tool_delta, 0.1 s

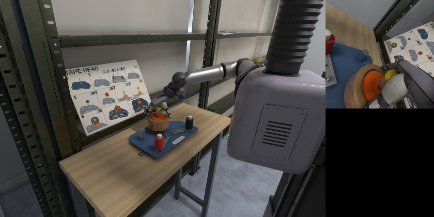R -16 382 741, 0 100 -8, -100 -1 -8, 81, tips 13 -18 100, 18 92 103, 4 92 104, -11 89 102. Base. Camera 1370, 1 41 91, 100 -2 0

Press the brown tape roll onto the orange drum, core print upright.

R501499500t497519504i498482504m501490501r501492502 B500500500
